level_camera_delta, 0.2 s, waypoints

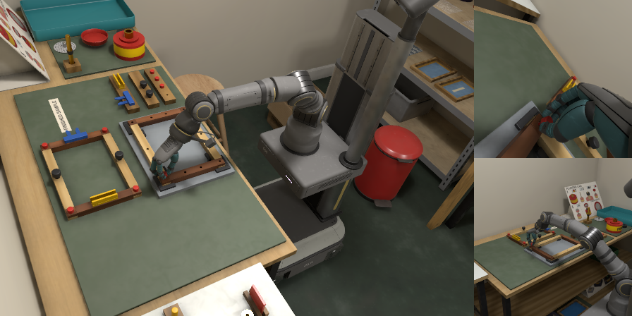R -84 920 821, -3 100 -1, -78 -3 -63, 7, tips 13 28 104, 20 46 105, 4 48 105. Base. Camera 985, 9 71 70, 99 -13 0

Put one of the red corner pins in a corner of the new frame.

R500505500500500500493t501518493i498494497m500489495
